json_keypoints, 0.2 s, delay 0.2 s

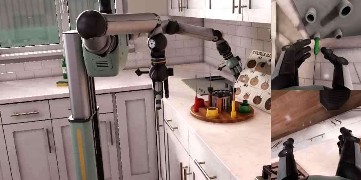R 338 -358 193, 0 0 -100, 0 100 0, 126, tips 0 -75 145, 23 74 147, 0 74 147, -23 74 147. L 777 460 82, 47 -2 -88, -1 100 -3, 28, tips 0 23 145, 23 -22 146, 0 -22 147, -23 -22 146. Base. Camera 455 -1612 573, -16 95 -26, 99 15 -7
{"right": {"points": [338.3, -357.6, 312.7, 338.0, -430.7, 192.8, 338.1, -284.6, 192.6], "thumb": [0.0, -75.3, 145.1], "index": [23.0, 73.7, 146.7], "middle": [0.0, 73.7, 146.7], "ring": [-23.0, 73.7, 146.7]}, "left": {"points": [720.0, 462.6, 187.7, 776.6, 483.9, 81.3, 777.0, 436.0, 82.7], "thumb": [0.0, 23.3, 144.9], "index": [23.0, -22.3, 146.4], "middle": [0.0, -22.3, 147.0], "ring": [-23.0, -21.9, 146.4]}, "base": [0.0, 0.0, 0.000]}

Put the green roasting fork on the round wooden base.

{"right": {"index": [23.0, 73.6, 146.8], "middle": [0.0, 73.6, 146.8], "ring": [-23.0, 73.6, 146.8]}, "left": {"points": [720.1, 462.5, 187.7, 776.7, 475.0, 81.6, 777.0, 444.6, 82.5], "thumb": [0.0, 14.6, 144.9], "index": [23.0, -13.6, 146.5], "middle": [0.0, -11.8, 146.1], "ring": [-23.0, -13.9, 146.3]}}
